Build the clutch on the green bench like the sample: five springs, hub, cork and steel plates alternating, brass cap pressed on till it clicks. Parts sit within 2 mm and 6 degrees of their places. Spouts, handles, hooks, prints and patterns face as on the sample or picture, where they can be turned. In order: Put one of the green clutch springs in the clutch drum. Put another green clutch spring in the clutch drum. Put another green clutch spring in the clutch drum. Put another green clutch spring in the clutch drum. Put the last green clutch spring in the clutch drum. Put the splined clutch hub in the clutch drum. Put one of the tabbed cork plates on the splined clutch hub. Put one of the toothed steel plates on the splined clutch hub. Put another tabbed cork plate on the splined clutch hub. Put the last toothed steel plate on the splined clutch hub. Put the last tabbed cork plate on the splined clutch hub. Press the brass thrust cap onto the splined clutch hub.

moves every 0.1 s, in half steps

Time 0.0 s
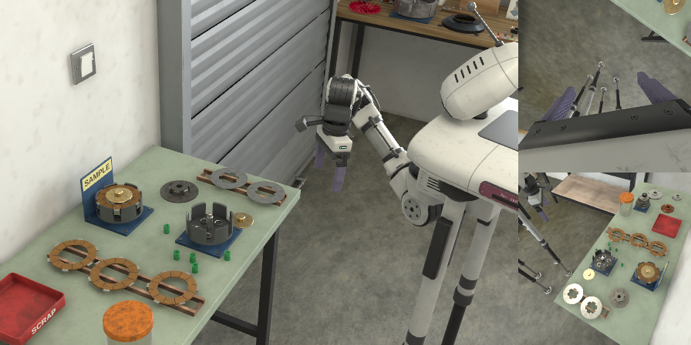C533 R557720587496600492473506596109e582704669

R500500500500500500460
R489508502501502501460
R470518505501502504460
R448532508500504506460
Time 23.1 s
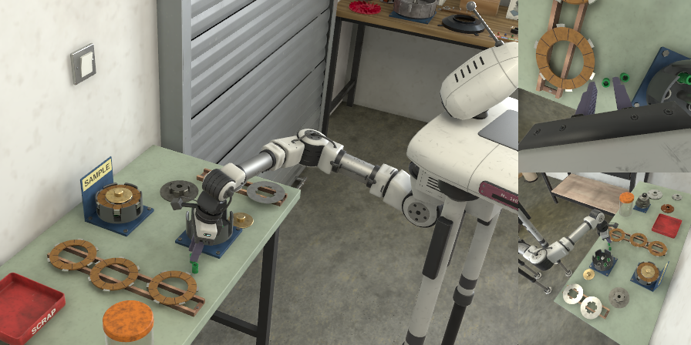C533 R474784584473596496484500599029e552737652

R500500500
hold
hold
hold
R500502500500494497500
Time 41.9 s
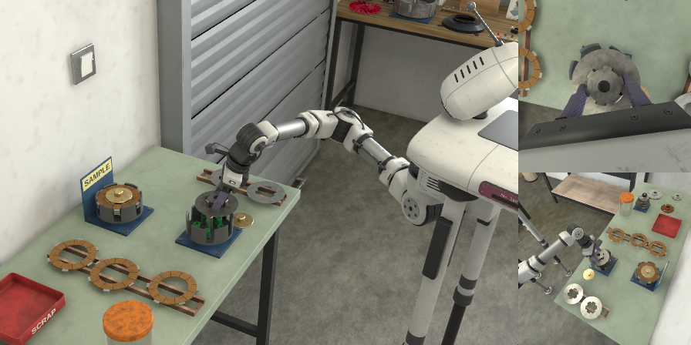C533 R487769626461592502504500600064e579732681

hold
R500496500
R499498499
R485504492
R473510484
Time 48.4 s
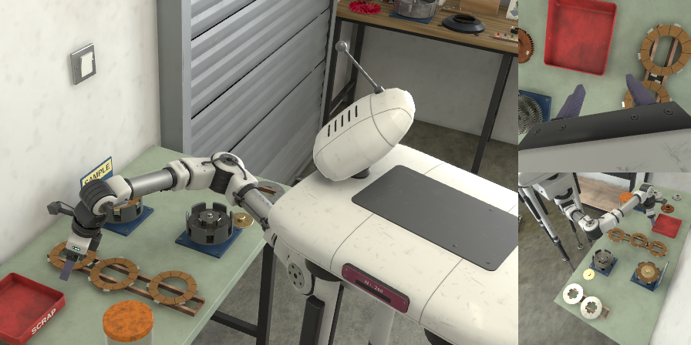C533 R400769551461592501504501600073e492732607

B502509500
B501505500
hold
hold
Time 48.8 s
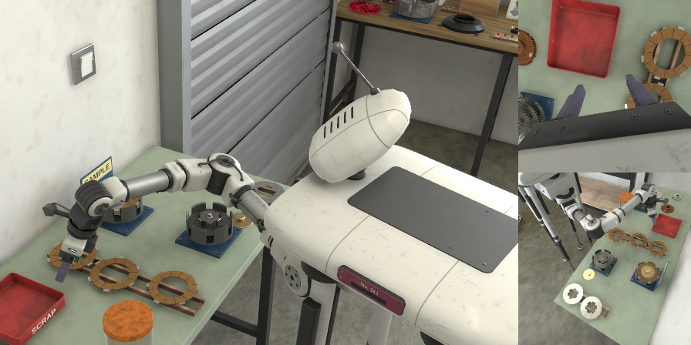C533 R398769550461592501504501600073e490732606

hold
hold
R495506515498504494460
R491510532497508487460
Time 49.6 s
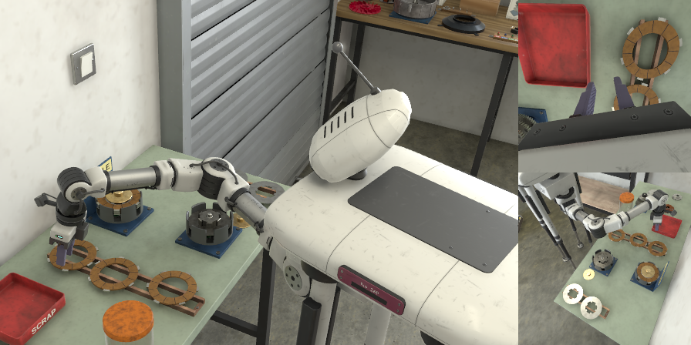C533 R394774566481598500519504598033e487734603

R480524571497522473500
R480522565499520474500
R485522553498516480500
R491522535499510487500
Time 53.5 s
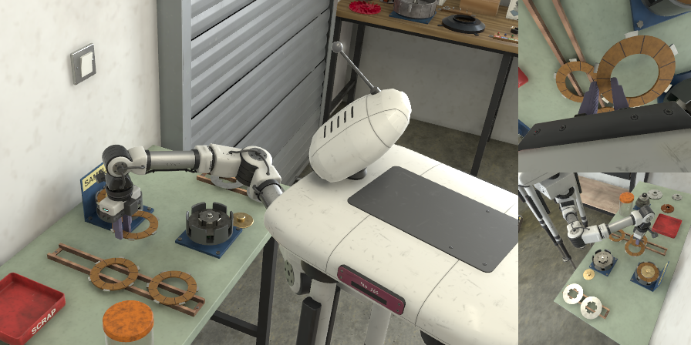C533 R429776594499600501551500586022e515732620

R606488529500494497500e606478526
R603488529499494499500
R604490531499496499500
R606490529499496499500
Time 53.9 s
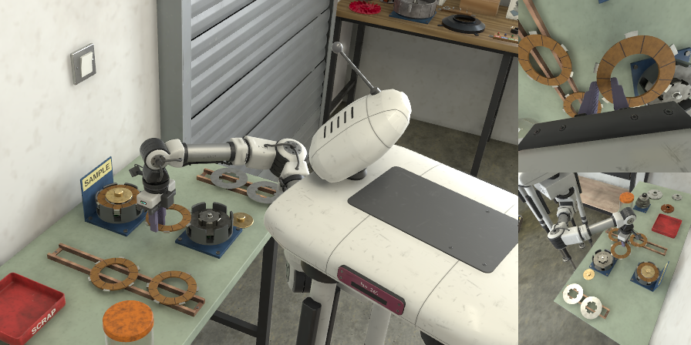C533 R451773601500600501547500588022e538730625

R603488529499494499500e608484498
R597488529500494497500e607470488
R579492523e584480487
R556494515500498500500
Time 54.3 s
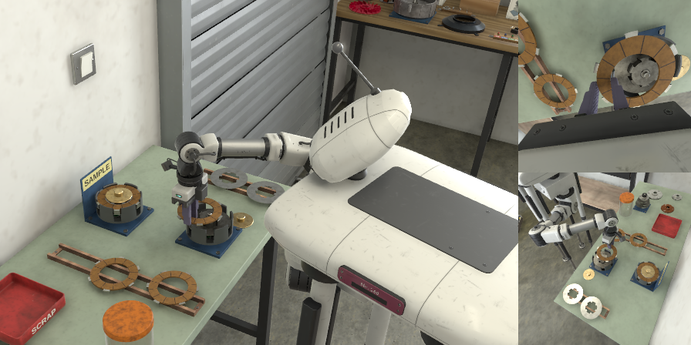C533 R472771607500600501544499590022e559726623

R528498507
R510500502
hold
hold
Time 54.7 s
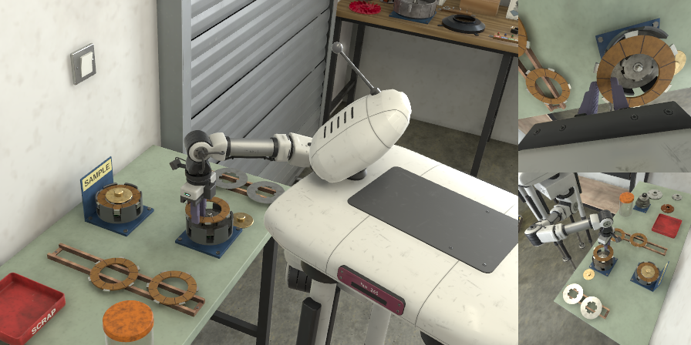C533 R475771607500600500544499590022e564727623

R503510516494500502500
R508522527490500504500
R507526523491500502500
R504522510497500503500
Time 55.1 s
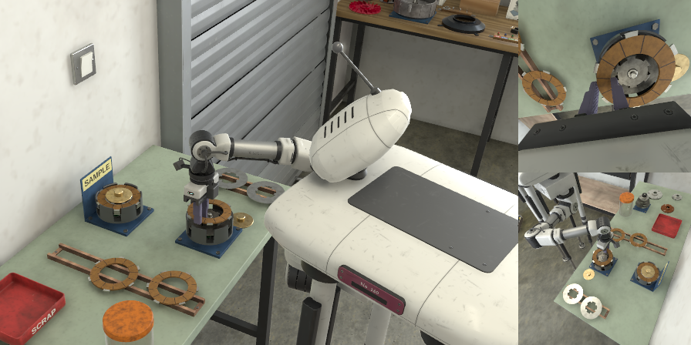C533 R477775612498600495543505590022e566731623

R500518503
R501516501
R500514500
R500512500500500500510
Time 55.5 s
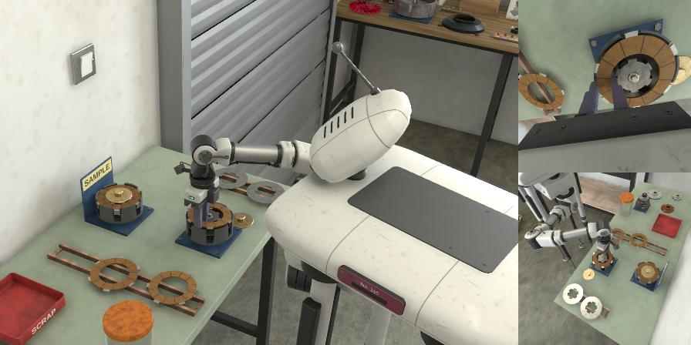C533 R477779612498600495544505590022e567733623

R500506500500500500507
hold
hold
hold
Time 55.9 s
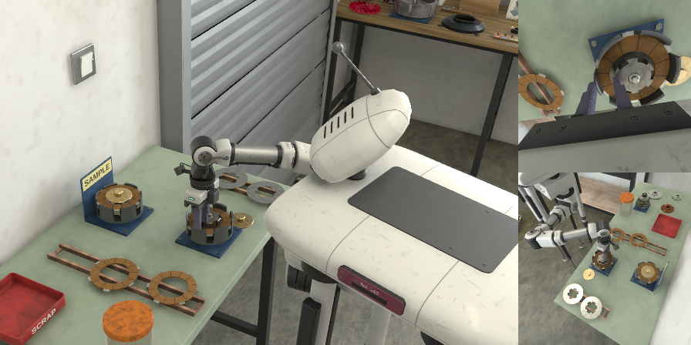C533 R477779612498600495544505590029e567734624

hold
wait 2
R500478503
R502456509500498500511
R506454534500496500500
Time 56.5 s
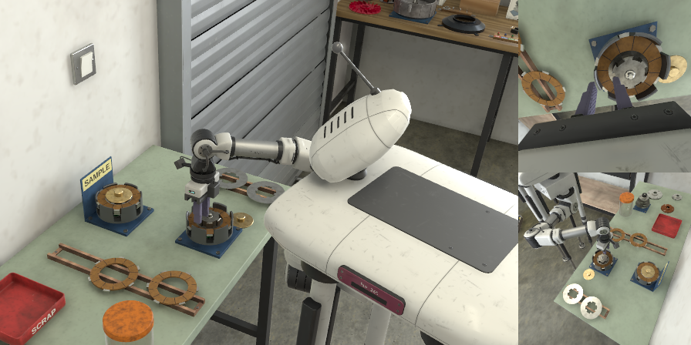C533 R477773613498600495542505590029e567731623

R512468564500494500500
R516488587501490499500e513478491
R518506602501488499500e512482492
R520516608503490500500
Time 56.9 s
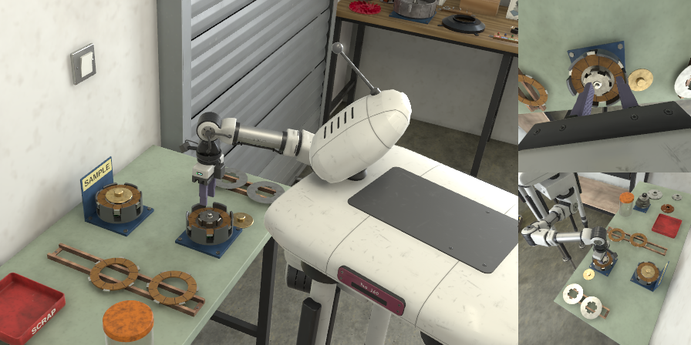C533 R480771633499600495536505593040e569728622

R520522608503490500500
R520526608504490499500
R519526606504488499500
R519526606504488499500
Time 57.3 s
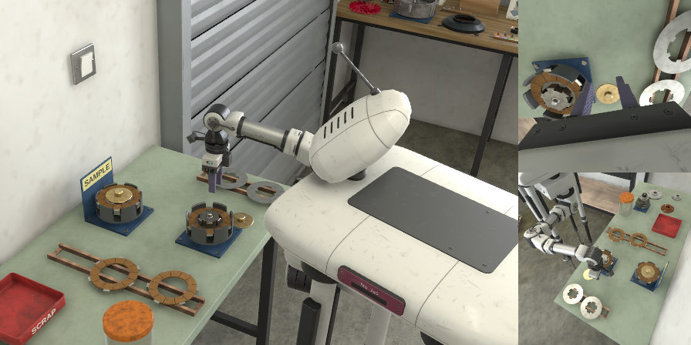C533 R485776657499600497528503596040e568732623

R519526606503490500500
R519526606503490500500
R518524602504490499500
R513520582504492499500
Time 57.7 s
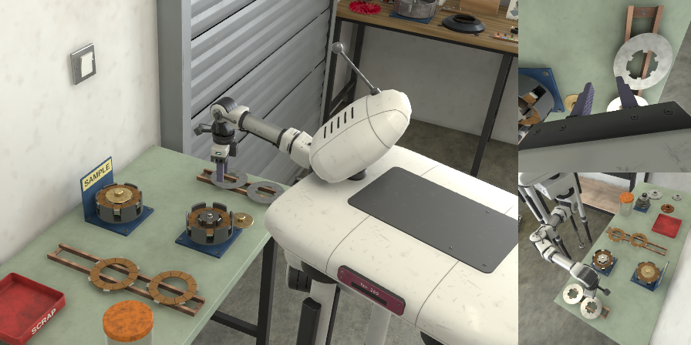C533 R489781679500600499521501598040e562735625

R511514557501494499500
R505508530501496499500
hold
hold
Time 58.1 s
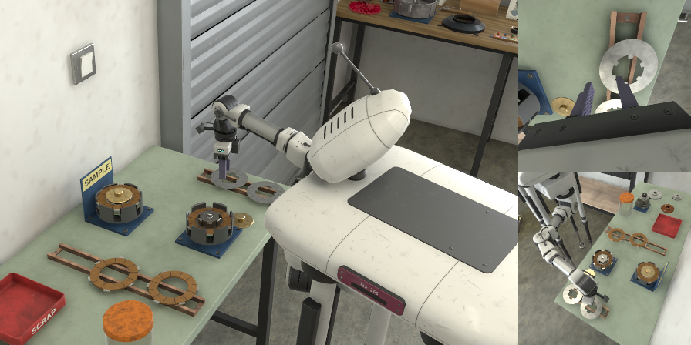C533 R490783684500600499519500598040e558736626

hold
R503506503501492501500
R508514503500484500500
R515524502500476500500
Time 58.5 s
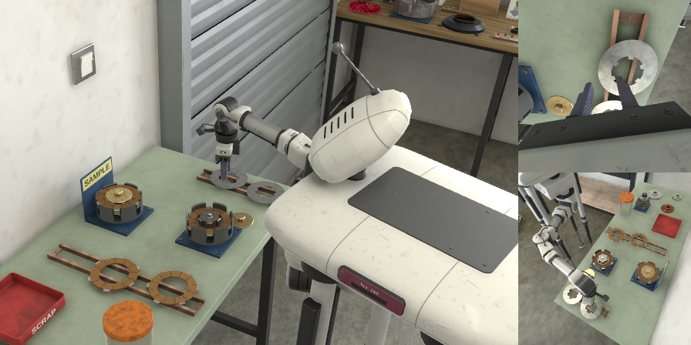C533 R491785685500600500511500599040e559737626

R518532503500472500500
R515540502500476500500
R510544502500482500500
R504534502500490500500
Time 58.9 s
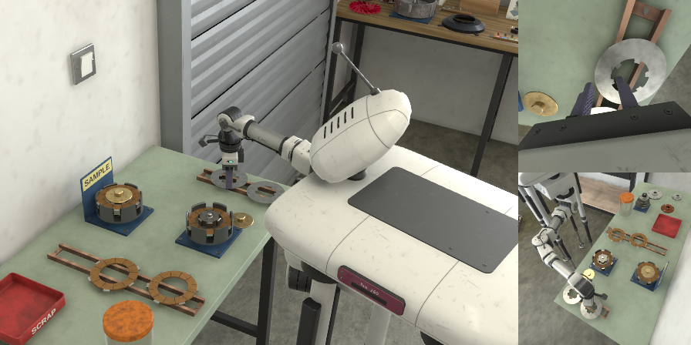C533 R494793685500600500494500600040e562741626

R501518501
R500508500
hold
hold
R500500500500500500460
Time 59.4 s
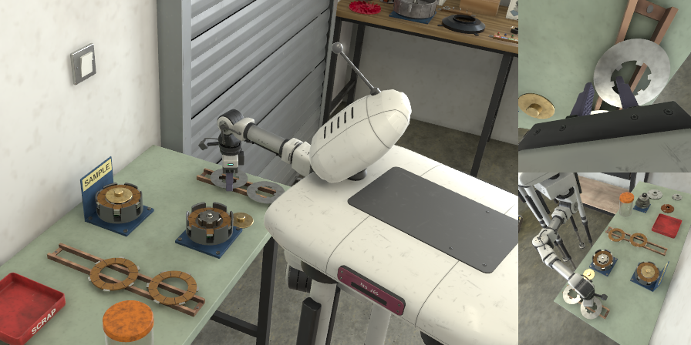C533 R494795685500600500494500600040e562743626

hold
hold
hold
hold
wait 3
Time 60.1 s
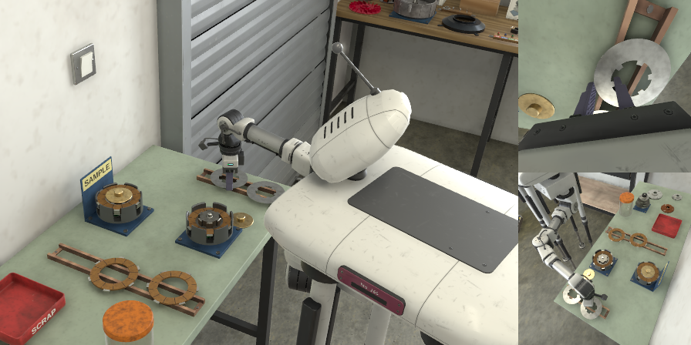C533 R494795685500600500494500600032e562743626

R500476497
R499450493
R498430470500494500500
R496426445500486500500
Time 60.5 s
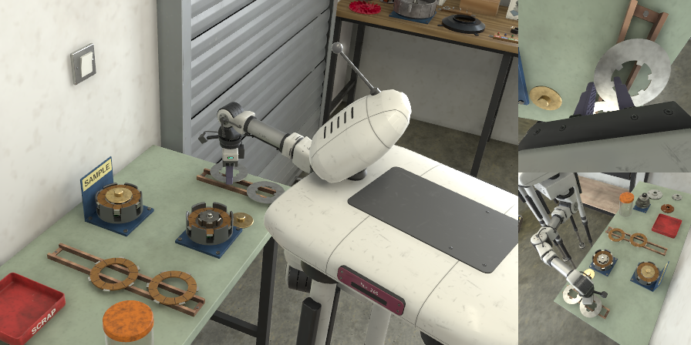C533 R494786682500600500492500600032e563738625

R494440420500482500500
R492458403500480500500
R489474395500476500500
R490484392497476500500
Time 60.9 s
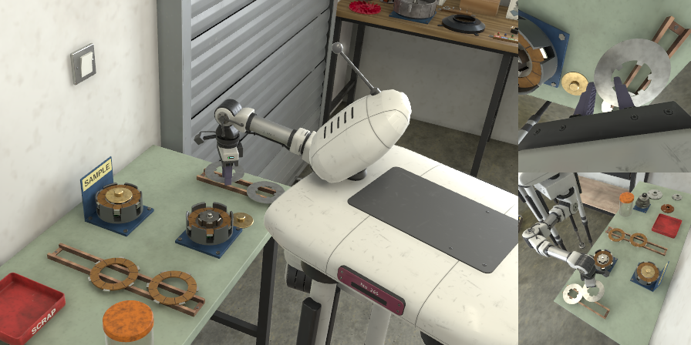C533 R492776663500600501477499597032e572733622

R491488390497476500500
R491488390499476501500e526482487
R491488390500476500500e521466484
R488490390499476499500e511470488
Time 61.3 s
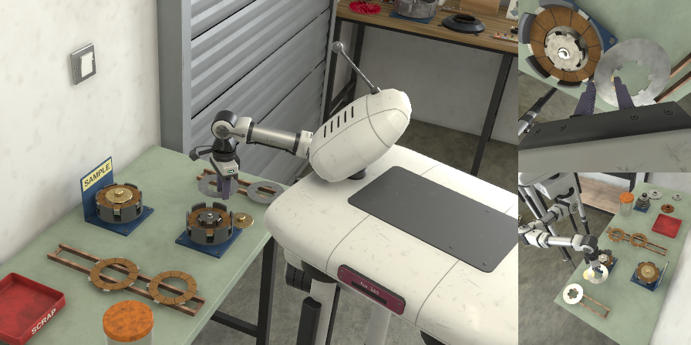C533 R490773639500600501460499592032e578728619

R490494392497476500500
R489496397499478501500
R492502416499482501500
R494506442500486500500
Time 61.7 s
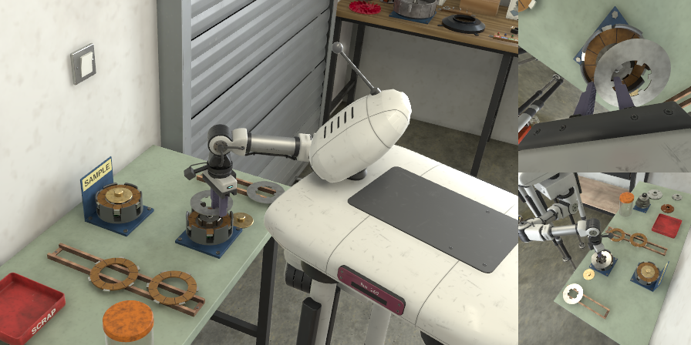C533 R489773618500600501446499584032e579726618

R496506469
hold
hold
hold
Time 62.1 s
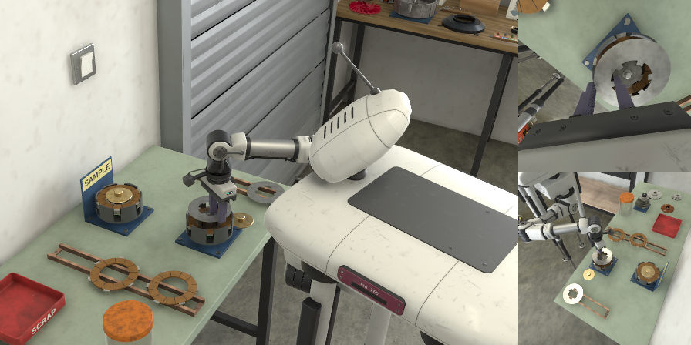C533 R488774614500600501443500582032e578726618

R499508501495500497500
R497516500491500492500
R497518500493500495500
R500516500
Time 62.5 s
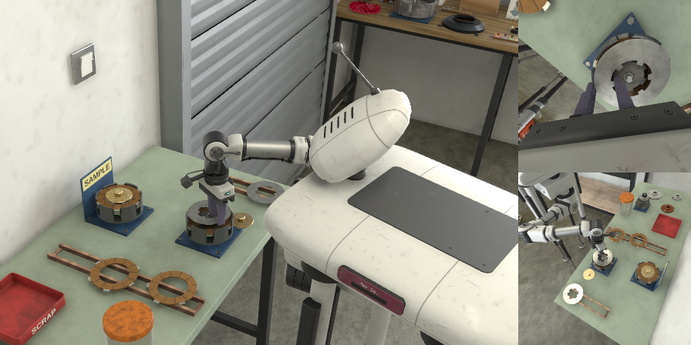C533 R488776614504600496443505582032e576727619

R501514499500500500500
R500512500
R500508500
R501502499500500500510
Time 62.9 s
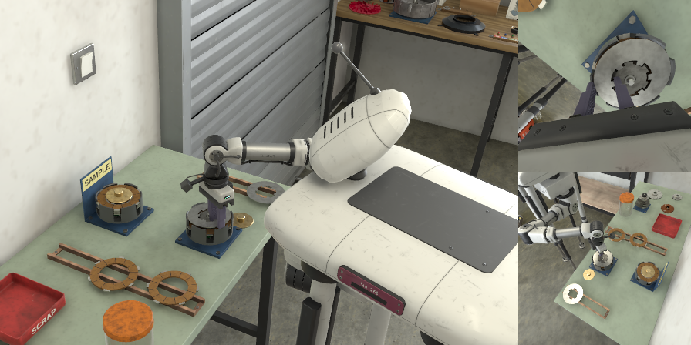C533 R488779614504600496443506582032e576728620

R501500499500500500507
hold
hold
hold
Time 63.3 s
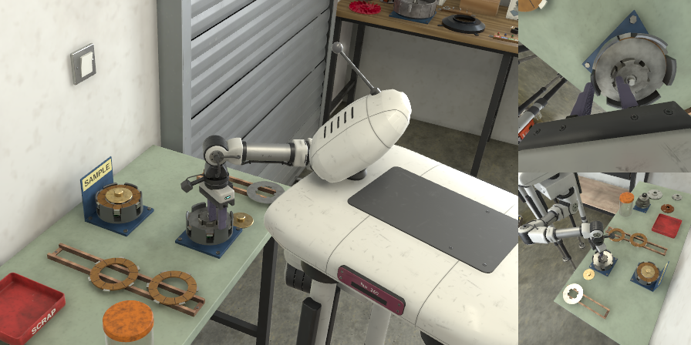C533 R488779614504600496443506582039e576728620

hold
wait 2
R499478499
R498456494500498500490
R490456471500494500500
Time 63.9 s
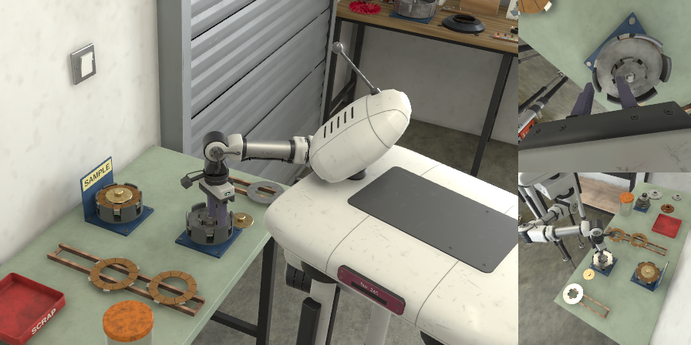C533 R488774613504600496443506582039e576726619

R484468442501490501500
R477488419500484503500
R473508406500480503500
R471522400501480501500
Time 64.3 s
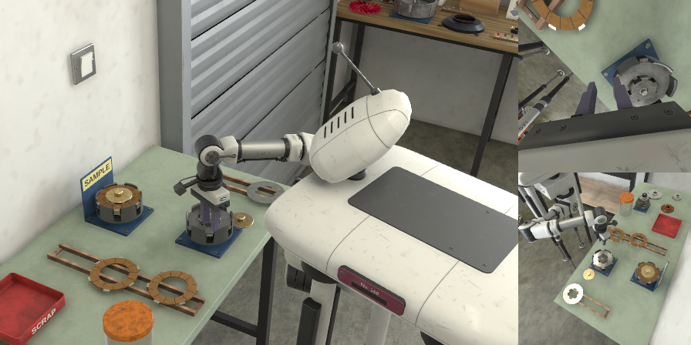C533 R483771597503600497434504575029e569723620

R471526400501480501500
R472528399500480503500
R474528401501480504500
R473528403503480503500
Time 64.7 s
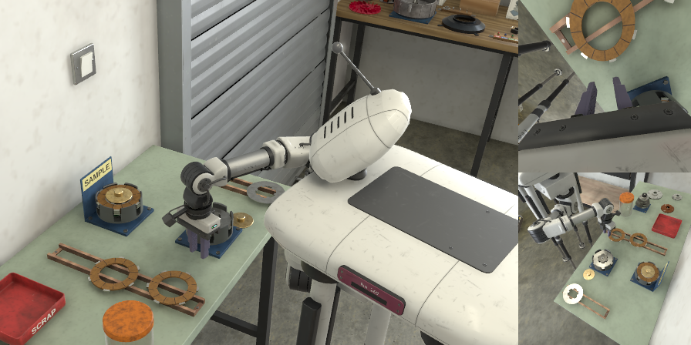C533 R477777575501600499423502564029e554721622

R473526409501482501500
R479522425500486503500
R485514447500488503500
R492508473
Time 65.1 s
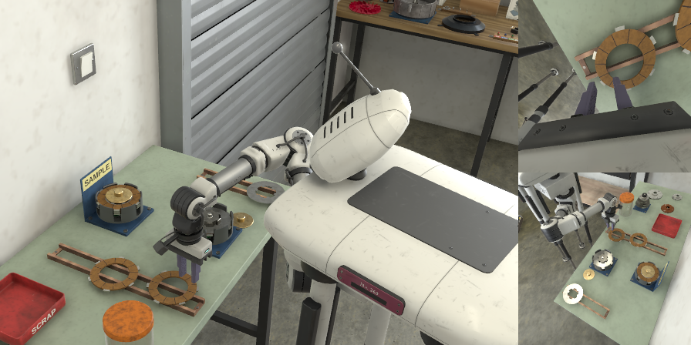C533 R473782559500600500416500555029e538719621

hold
R500500500
hold
R500502500
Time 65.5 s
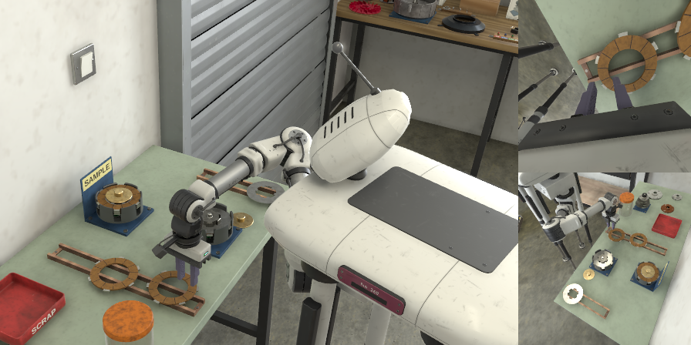C533 R472782558500600500416500554029e537719621

R500520500
R501540499
R501550499
R501548499
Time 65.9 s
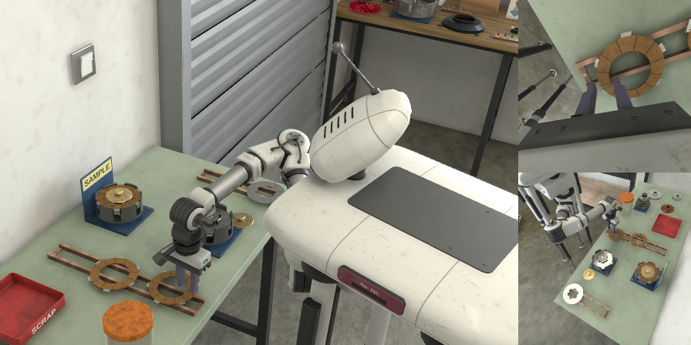C533 R473790558500600500416500554029e536721622

R501536499
R500520500
R500508500
hold
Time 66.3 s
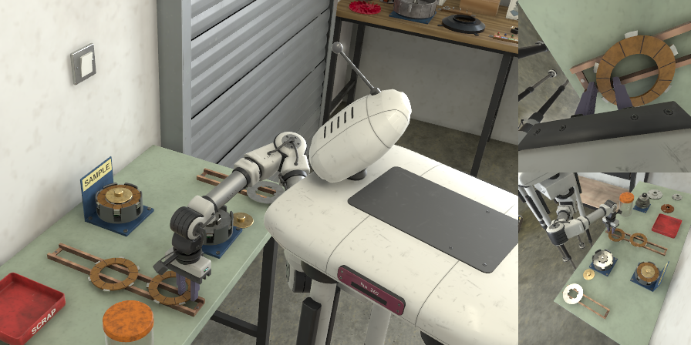C533 R473795557500600500416500554029e535724623

hold
R500500500500500500470
hold
hold
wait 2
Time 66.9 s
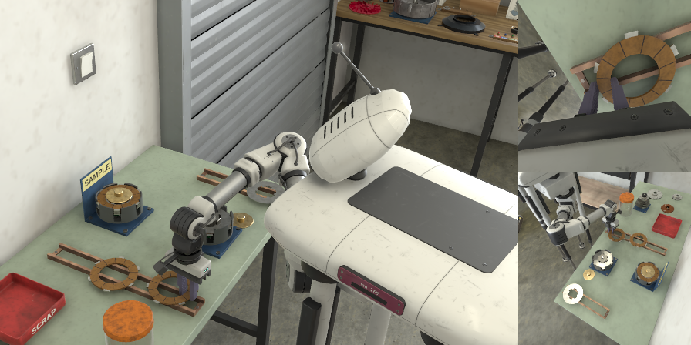C533 R473795557500600500416500554022e535724623

hold
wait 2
R501476501
R502452506
R510432526500506500500
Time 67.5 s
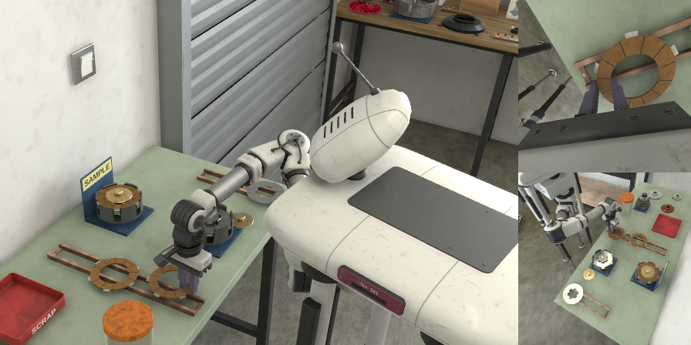C533 R473788559500600500416500555022e536721622

R517424549500512500500
R527436572500516500500
R533454588500518500500
R535468597499520499500
